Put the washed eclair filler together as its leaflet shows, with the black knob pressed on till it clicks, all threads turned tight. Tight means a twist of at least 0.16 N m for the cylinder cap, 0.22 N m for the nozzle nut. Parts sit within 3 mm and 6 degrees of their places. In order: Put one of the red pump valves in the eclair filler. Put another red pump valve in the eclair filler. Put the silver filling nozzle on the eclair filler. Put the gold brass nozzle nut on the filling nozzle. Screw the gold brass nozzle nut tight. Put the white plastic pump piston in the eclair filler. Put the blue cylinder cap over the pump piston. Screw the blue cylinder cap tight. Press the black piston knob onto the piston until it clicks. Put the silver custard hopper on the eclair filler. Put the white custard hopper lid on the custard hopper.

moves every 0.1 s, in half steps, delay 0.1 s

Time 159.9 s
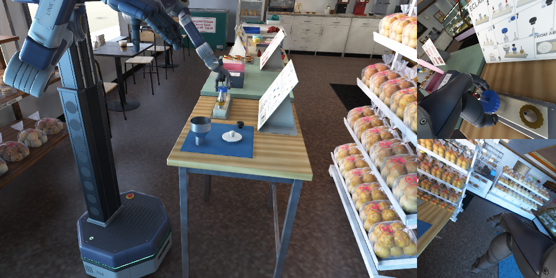C529 R467535431523596514595481474096t515488623i521606624m504606625r487607622l472604602e386554428 L521629629500600500423500436062t515492624i524415625m506415625r490460566l479461560e460532662

L500500500502392501500
L501500498502392501500e552550446
L498500499502412501500
L500498500503454499500
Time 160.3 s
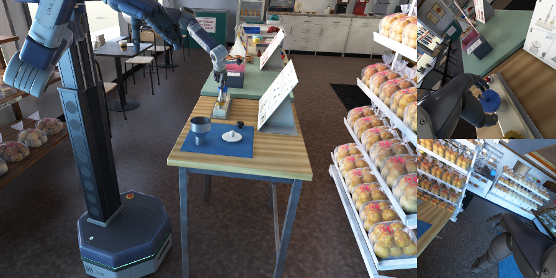C529 R467535430523596514595481474096t515488623i521606624m504606625r487607622l472604602e386554429 L521629629499600499493499400062t515492624i524415625m506415625r490460566l479461560e470545653

hold
hold
hold
Lt500494500i500506500m500505500
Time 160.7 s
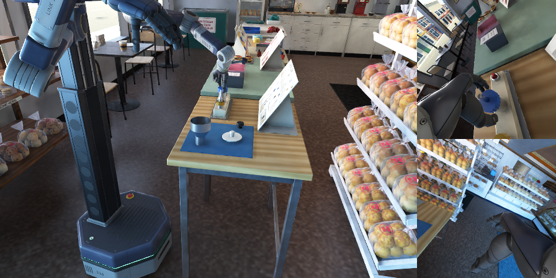C529 R467535431523596514595481474096t515488623i521606624m504606625r487607622l472604602e385554429 L521629629499600500514501401062t515492624i524415625m506415625r490460566l479461560e473547650

L499500502498502499500
L499500502498504499500i500506500m500505500
L497498501500508500500t500496500i500505500m500505500
L497498501500516500500t500496500i500505500m500505500
